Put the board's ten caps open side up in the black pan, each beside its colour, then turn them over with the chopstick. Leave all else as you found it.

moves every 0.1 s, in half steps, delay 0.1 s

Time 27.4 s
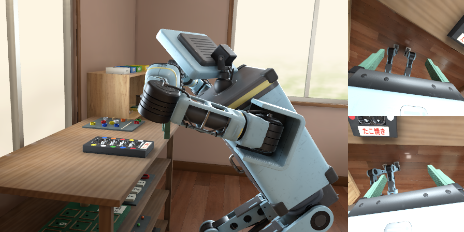C511 R503574639499600500491500600110e540551700 L497579552501600501492500600110e492537474

hold
B500499500
B499497502
B499494504
B498490505
B498487506
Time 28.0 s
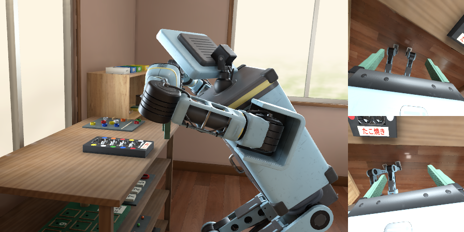C511 R503574640499600500490500600110e539551702 L497579552501600501491499600110e493537476

B497484508
B497482510
B497479511
B496476512
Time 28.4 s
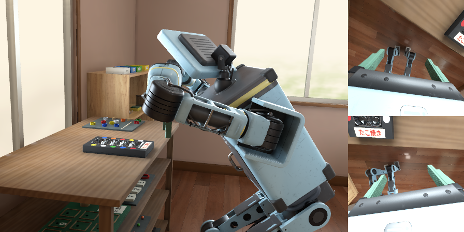C511 R502574646499600500488500599110e535551708 L498579558501600501488499599110e496537481

B495474514
B495472515
B495469516
B495467517
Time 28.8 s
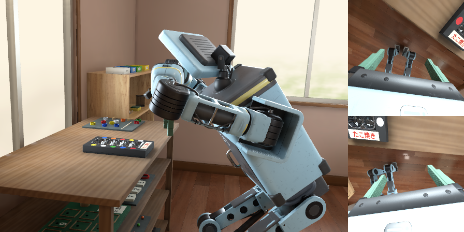C511 R499574654499600500484500599110e530551718 L499579566501600501484499599110e500537490

B495466518
B494465519
B494463520
B494462520
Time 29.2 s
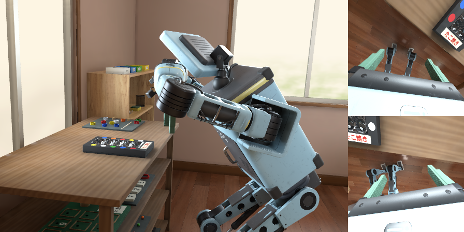C511 R494574664499600500478500598110e521551730 L499579576501600501479499598110e506537501

B494461520
B494461520
B494461521
B494461521
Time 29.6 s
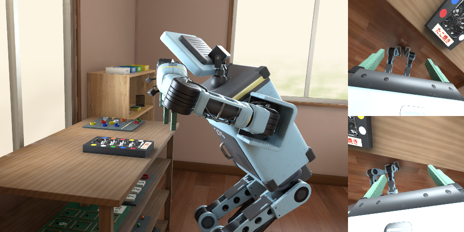C511 R489574675499600500472500596110e512551743 L499579588501600501473499596110e510537513

B493461520
B493462520
B494463520
B495464519
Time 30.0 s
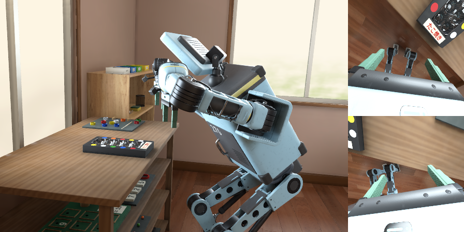C511 R483574686499600499466500594110e502551755 L499579600501600501467500594110e514537525

B495465518
B494466518
B494468517
B495470516
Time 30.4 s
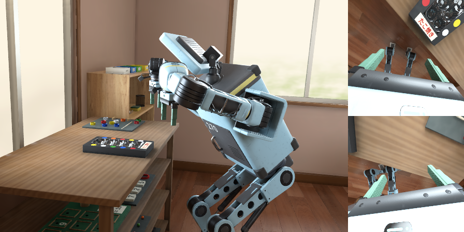C511 R477574696499600499461500592110e492551765 L498579610501600501461500592110e517537536

B496472515
B496475513
B496477512
B496480511
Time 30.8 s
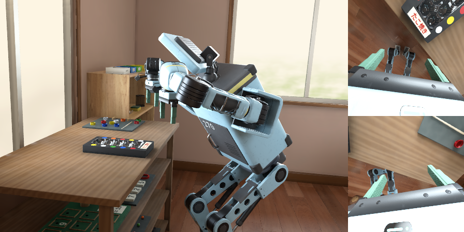C511 R472574703500600499457500590110e484551772 L496579618501600501457500591110e519537545

B497483509
B498485507
B498488506
B498491505
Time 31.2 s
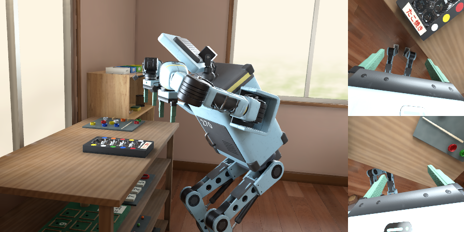C511 R469574707499600499454500589110e479551777 L495579623500600501455500589110e520537550

B499495503
hold
hold
hold
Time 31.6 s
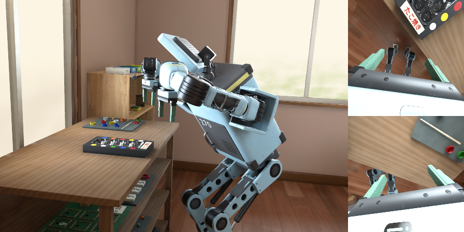C511 R468574708500600499454500589110e479551777 L495579624501600501454500589110e520537551

hold
hold
R485506505500490500494 L517500494
R466514511502480499478 L541500488498500501500
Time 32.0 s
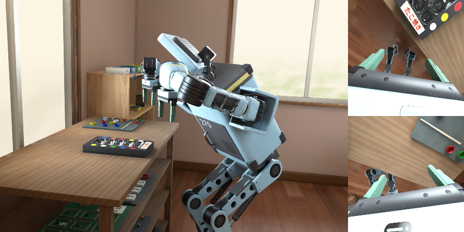C511 R467575708499600499451500587104e479552778 L496579624501600501455500589110e520537550

R441524521502464499500 L550500484
R427532527500454500500 L533500489
R447524520500468500500
R480508509
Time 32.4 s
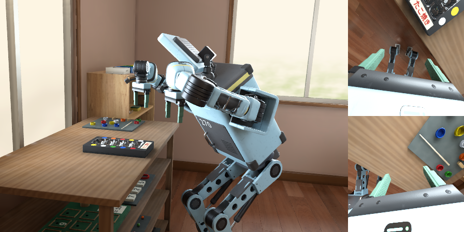C511 R454580713501600500430501572088e480555779 L503579621500600500454500589110e523536547

hold
hold
hold
hold
R486506504500492500460 L504504485
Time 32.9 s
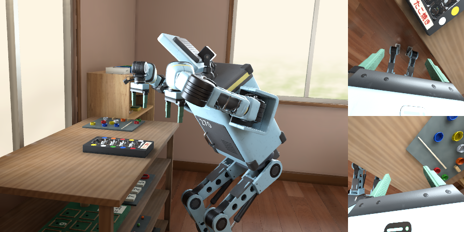C511 R454580713500600500430500571088e480555779 L503579621500600500454500589110e523536547

R469512510500480500460 L509510463
R444522517500466500460 L516516433
R423530524500454500471 L518522410e566530428
R410536530500448500500 L520524400e581530423
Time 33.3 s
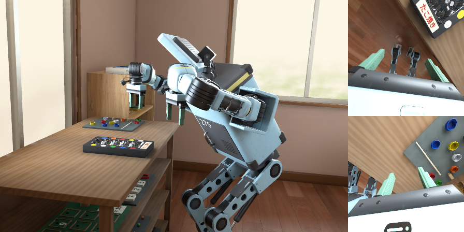C511 R445584716500600500418500557048e480556779 L506581611500600500454500589110e532541536

R405538533500446500500e487504491 L522524404
R413544531501452502500e484506490 L517518426
R426548525501464502500e484506490 L510512454
R447542518501478502500e490502493 L503504479
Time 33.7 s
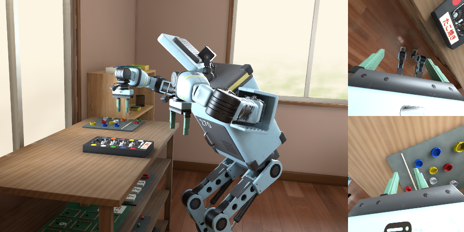C511 R426592723501600500403501524041e477557777 L509586592500600500454500589110e547547525

R470532512e494504496
R486516504
R496504500500500500500
hold
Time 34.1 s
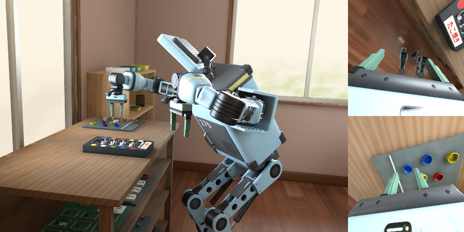C511 R420598725500600500401500517041e476557776 L509586591500600500454500589110e547548525

hold
R502522508
R500542515
R499548516
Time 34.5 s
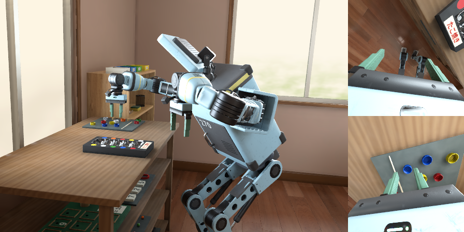C511 R420601726500600500401500517041e477558777 L509586591500600500454500589110e547548525

R499542512
R501532506
R503522501
R499514498
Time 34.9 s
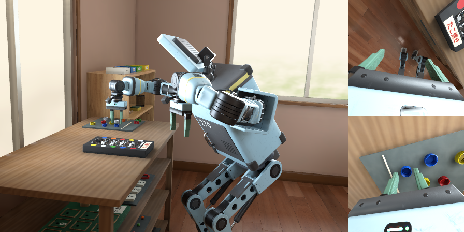C511 R420609728500600500401500517041e478560778 L509586591500600500454500589110e547548525

R500508500
hold
R500500500
R500500500500498500484
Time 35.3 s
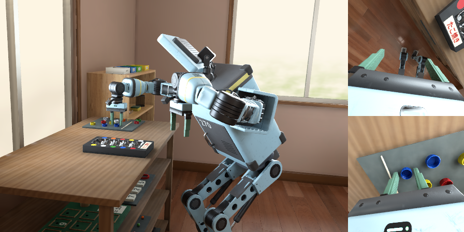C511 R420611728500600500401500517041e478560778 L509586591500600500454500589110e547548525

hold
hold
hold
hold
R500500500500502500494
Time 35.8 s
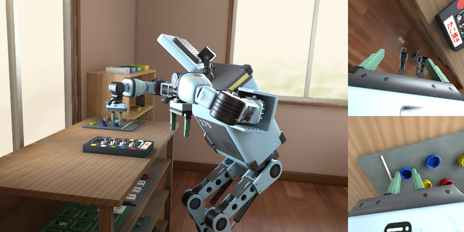C511 R420611728500600500401500516029e478560778 L509586591500600500454500589110e547548525

hold
hold
R499486498
R499472498
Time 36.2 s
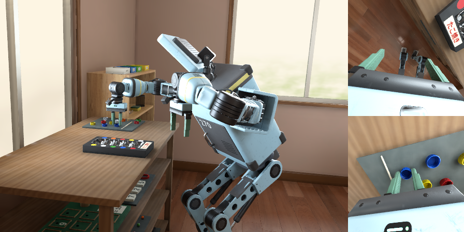C511 R420610728500600500401500517029e478560778 L509586591500600500454500589110e547548525

R500454496
R503442488
R510450460
R518468430
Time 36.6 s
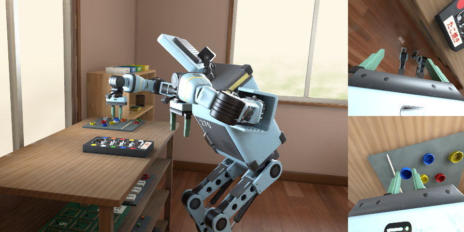C511 R421599724500600500401500517029e476558776 L509586591500600500454500589110e547548525

R524486403
R530498387
R533504381498500501500
R532502379
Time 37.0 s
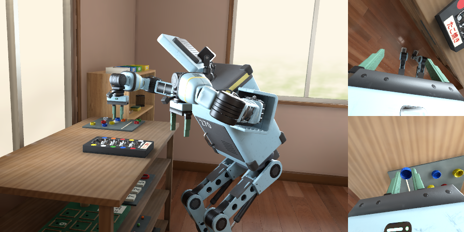C511 R427598700500600500401500517029e465555766 L509586591500600500454500589110e547548525

R531502382e444480427
R531502380
R531502382
R531502382
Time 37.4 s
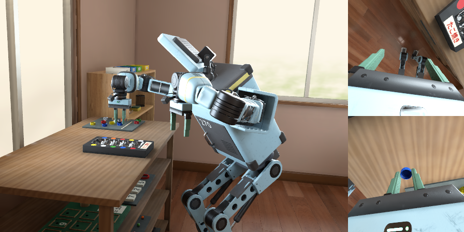C511 R434598674500600500401500517029e453552748 L509586591500600500454500589110e547547525

R530502383
R530502383e468486392
R529502381e476486390
R531500380e483492387
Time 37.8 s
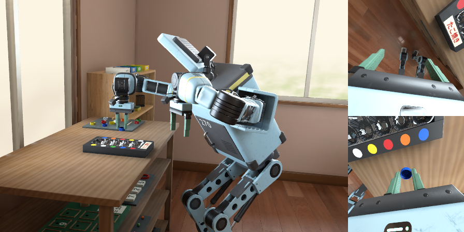C511 R440598648500600500401500517029e446549724 L509586591500600500454500589110e547547525

R531502382e492492387
R531502382
R529500385
R527502391
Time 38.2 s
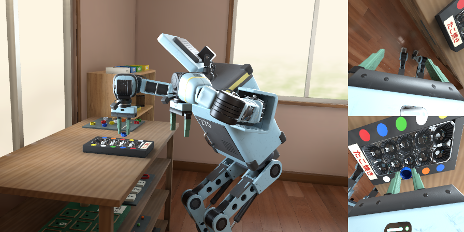C511 R447599622500600500401500517029e445548698 L509586591500600500454500589110e547547525

R521502417
R513502448e514494449
R504500476e508492479
R501498493e502498495
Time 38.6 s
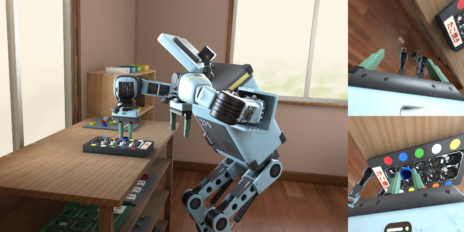C511 R450599609500600500401500517029e448548686 L509586591500600500454500589110e547547525

hold
hold
hold
hold
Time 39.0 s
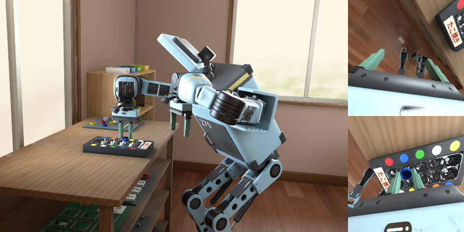C511 R450599609500600500401500517029e448548686 L509586591500600500454500589110e547547525

R499516507500498500500
R500530513
R500534513 L500500500
R502528508
